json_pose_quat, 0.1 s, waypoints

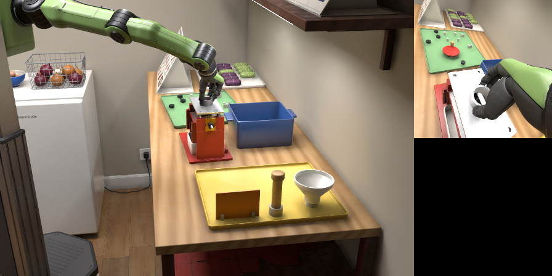R 234 -734 208, 3 23 -97, 99 -15 -1, 40, tips 16 20 124, 23 74 126, 6 75 124, -10 43 56. Base. Camera -1214 -1404 763, 83 38 -40, 42 -91 -1
{"arm": {"position": [0.234, -0.734, 0.208], "rotation": [0.077, -0.753, -0.648, -0.084], "gripper": 0.040, "thumb": [0.016, 0.020, 0.124], "index": [0.023, 0.074, 0.126], "middle": [0.006, 0.075, 0.124], "ring": [-0.010, 0.043, 0.056]}, "base": [0.000, 0.000, 0.000]}

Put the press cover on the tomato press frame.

{"arm": {"position": [0.234, -0.734, 0.205], "rotation": [0.080, -0.754, -0.647, -0.083], "gripper": 0.025, "thumb": [0.019, 0.048, 0.116], "index": [0.021, 0.053, 0.121], "middle": [0.006, 0.067, 0.122], "ring": [-0.010, 0.043, 0.055]}, "base": [0.000, 0.000, -0.001]}
